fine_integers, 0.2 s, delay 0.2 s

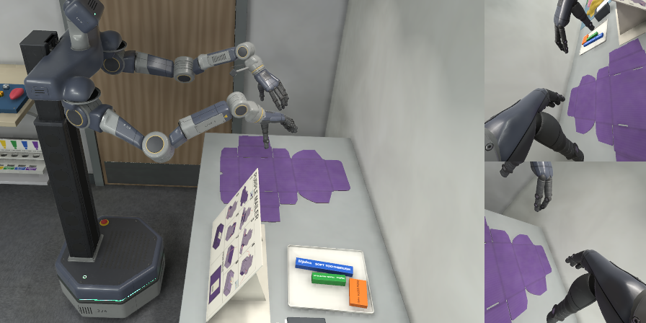R 767 -172 1073, 36 -7 -93, 76 60 25, 96, tips 15 -12 123, 21 106 124, 4 106 125, -13 107 122, -28 104 102. L 752 97 1065, 27 8 -96, -62 77 -12, 96, tips 15 12 123, 21 -106 124, 4 -106 125, -13 -107 122, -28 -104 102. Base. Camera 611 -1575 2001, 2 80 -60, 100 1 4
76717,-17185,107304,12491,24761,1483,9600,1494,-1205,12306,2111,10567,12423,396,10635,12532,-1253,10671,12162,-2814,10437,10222,75214,9658,106533,-9693,26839,-304,9600,1504,1199,12308,2111,-10567,12423,400,-10621,12530,-1255,-10690,12154,-2815,-10437,10222,0,0,0

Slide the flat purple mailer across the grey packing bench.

76625,-17223,103519,12489,24765,1489,9600,1492,-1200,12307,2112,10562,12425,393,10631,12533,-1256,10666,12164,-2816,10434,10224,75119,9721,102779,-9693,26848,-299,9600,1504,1199,12308,2111,-10567,12423,400,-10621,12530,-1255,-10690,12155,-2815,-10437,10222,0,-1,1
